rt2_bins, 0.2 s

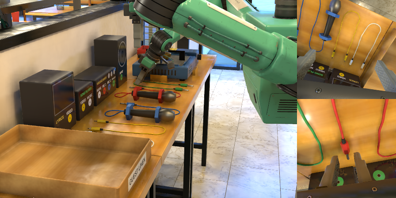R 536 -476 41, 47 -12 -87, 25 97 0, 28. L 501 -24 302, 0 0 -100, 0 100 0, 110. Base. Camera 397 1293 541, 5 -95 -31, -100 -5 0

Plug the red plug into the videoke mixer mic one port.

0 128 128 123 128 127 128 190 128 128 128 128 128 128 0 128 128 128
